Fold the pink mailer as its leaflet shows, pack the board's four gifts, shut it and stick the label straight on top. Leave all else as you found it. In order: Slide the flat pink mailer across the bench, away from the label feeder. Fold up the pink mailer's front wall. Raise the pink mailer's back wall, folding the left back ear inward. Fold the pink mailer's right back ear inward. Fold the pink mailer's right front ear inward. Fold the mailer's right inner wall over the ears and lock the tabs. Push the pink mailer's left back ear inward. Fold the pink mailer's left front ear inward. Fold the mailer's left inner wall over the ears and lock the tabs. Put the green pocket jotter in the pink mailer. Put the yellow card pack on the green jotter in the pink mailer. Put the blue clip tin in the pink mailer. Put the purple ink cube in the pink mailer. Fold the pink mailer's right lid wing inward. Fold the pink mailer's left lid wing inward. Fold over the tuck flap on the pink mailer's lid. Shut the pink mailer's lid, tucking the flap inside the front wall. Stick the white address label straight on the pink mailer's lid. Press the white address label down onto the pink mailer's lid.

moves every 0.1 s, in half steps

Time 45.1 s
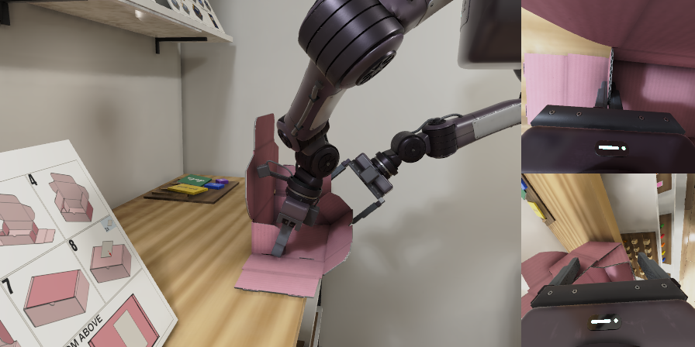C512 R548571494427568506559568456108e673504499 L509584445467594507521500598002e523487369

hold
R489490499497506505491
R483480497495512513483e501502487
R480476495496514516500
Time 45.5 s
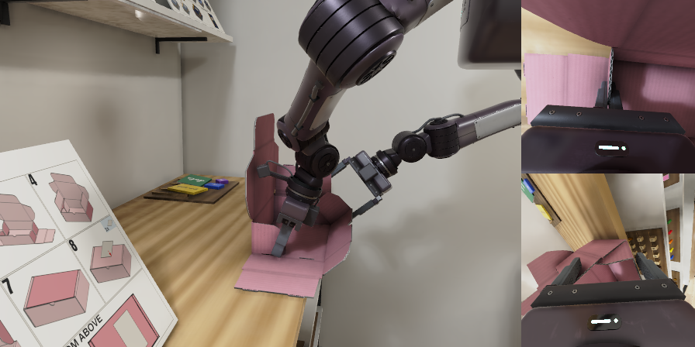C512 R546568494423563509552570451096e673504497 L509584445467594507521500598002e523487369

R481478494496514516482
R480482491504510518500
R481490489512506520494
R480494487514504519500
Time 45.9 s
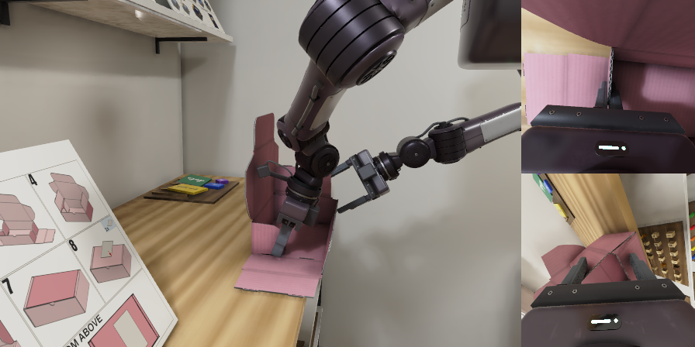C512 R543565492416552517538578451079e672505491 L509584445467594507521500598002e523487369

R480494487515502518495
R482498483514494512500
R485502482514488503496
R488502484514486499500
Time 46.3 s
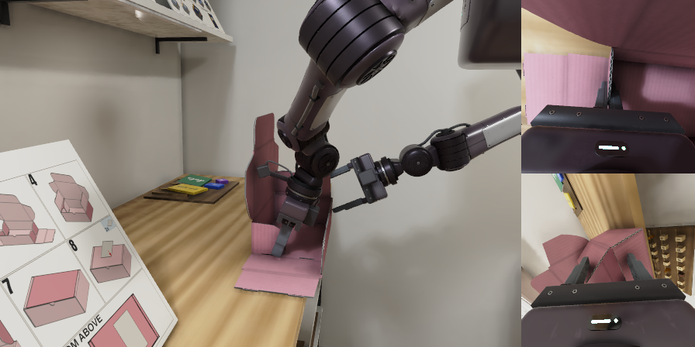C512 R541564489413545519535586462070e670506490 L509584445467594508521500598002e523487369

R488504484514484499496
R489508482514484496500
R489512482513484493496
R491514483512484491500
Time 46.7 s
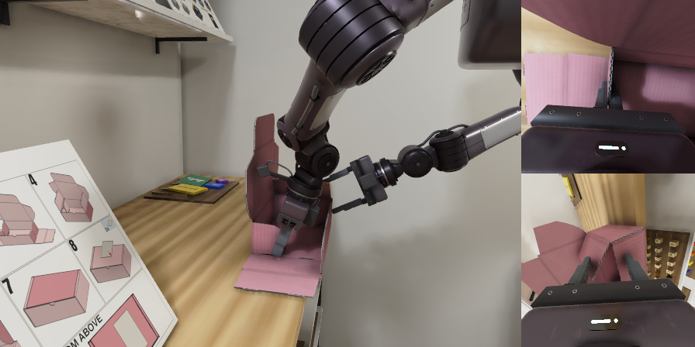C512 R540565487412546514542588475063e669507493 L509584445467594507521500598002e523487369

R491514483512484491495
R492514489512484484500
R492514493509484475495
R493514496508486470500
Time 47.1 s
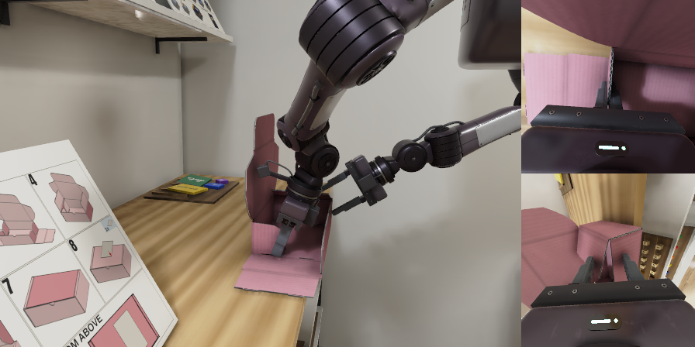C512 R540567485418557509556582487053e668508496 L509584445467594507521500598002e523487369

R494512499508488470495
R493512501509488471500e475512516
R492510502509486471503
R494508506511482472500
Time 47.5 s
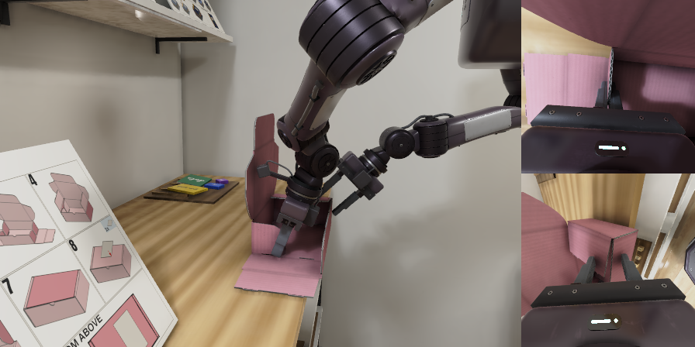C512 R539569484432573506573569498048e663510498 L509584445467594507521500598002e523487369

R499504511510478474507
R500502512510476474500
R499502513512476475511
R499502513512476475500
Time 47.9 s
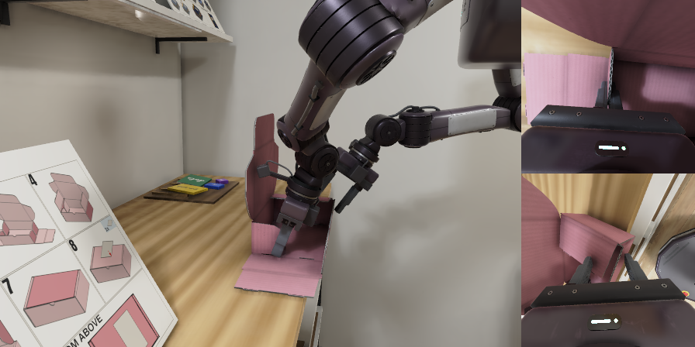C512 R540569486446584501583553517060e658512502 L509584445467594507521500598002e523487369

R502502513510478474504
R502500513510478474500
R502500513512476475504
R505502512512476475500
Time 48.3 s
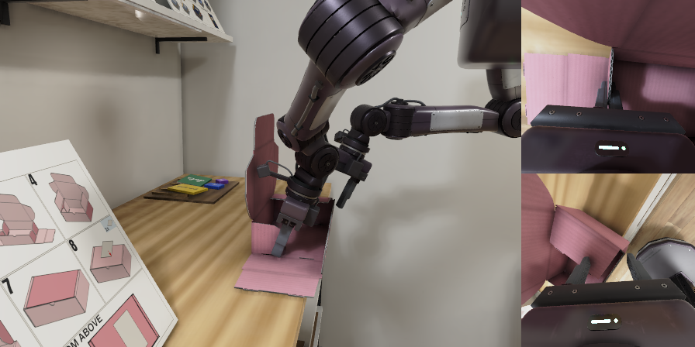C512 R541568488462592500586536536068e651515500 L509584445467594507521500598002e523487369

R503502511509476475500
R496502511509472484500
R488502514506468497505
R486504517506466501500
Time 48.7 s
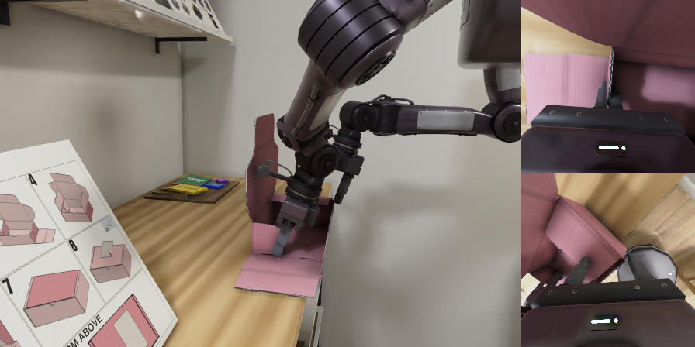C512 R540568490470595498578526557074e646517493 L509584445467594507521500598002e523487369

R484504516505466503503
R484502516505466503500
R483504514504466505492
R481504510503464506500
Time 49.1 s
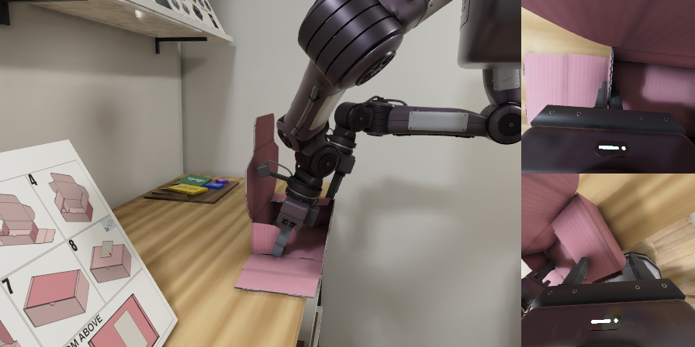C512 R537569493467594493559526576077e642518488 L509584445467594507521500598002e523487369

R478504506502466508484
R476506502500466509500
R474506501499466511478e467504493
R476506502499466511500e467504502
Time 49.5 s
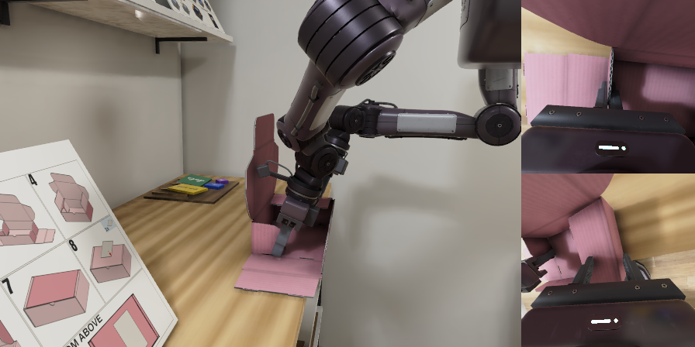C512 R532569493463591483534530589054e636519485 L509584445467594507521500598002e523487369

R477504503500468509500
R486504501500482504500
hold
R497502501500500500500
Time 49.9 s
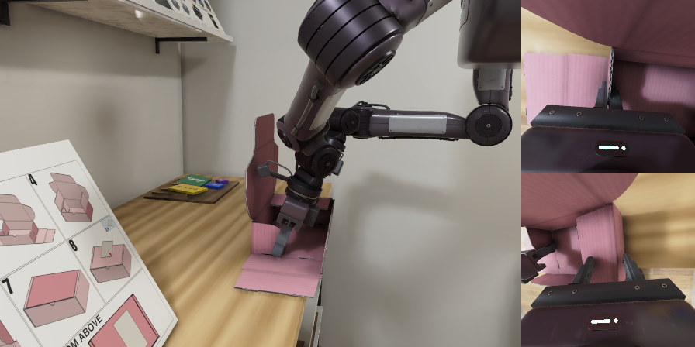C512 R530569493462590478522532592054e631519485 L509584445467594507521500598002e524487369

hold
hold
R491512504511500497494
R485522503522500494500
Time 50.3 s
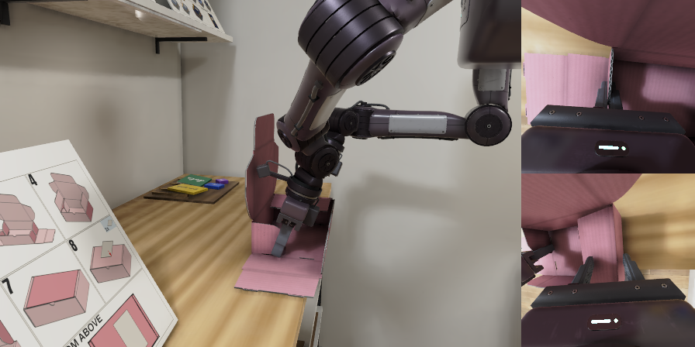C512 R529571494464592483522527594054e631519487 L509584445467594507521500598002e523487369

R485526503527500492500
R485528506527502492494
R482534511530502496500
R486542517529500498494
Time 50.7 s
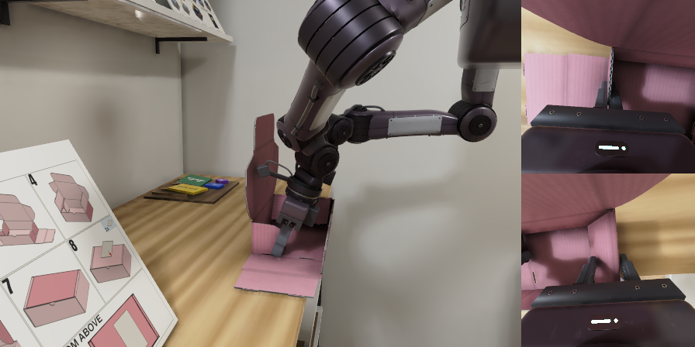C512 R526577495468595503524505597039e631518505 L509584445467594507521500598002e523487369

R495528518519500499500
R499508513506500501494
R500498509
R500494509500500500494
